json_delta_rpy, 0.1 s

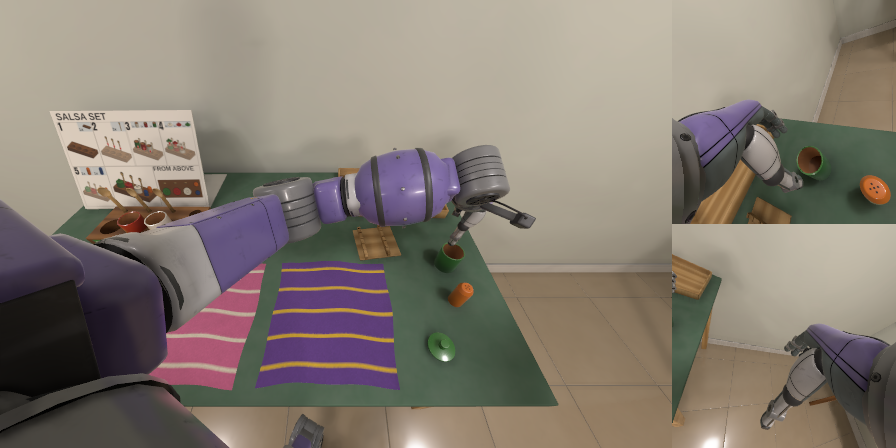R 458 -440 313, 0 0 -100, 100 0 0, 96, tips 15 -12 123, 21 106 124, 4 106 125, -13 107 122. L 569 -60 144, 0 0 -100, -96 27 0, 72, tips 15 -4 124, 23 -90 125, 7 -90 126, -10 -40 66. Base. Head 28 48. Camera 136 37 538, 59 31 -74, 47 -88 0

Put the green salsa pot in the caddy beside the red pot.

{"left": {"position": {"x": 0.5, "y": -1.9, "z": -10.4}, "rotation": {"roll": 0.0, "pitch": 0.1, "yaw": -0.2}}}
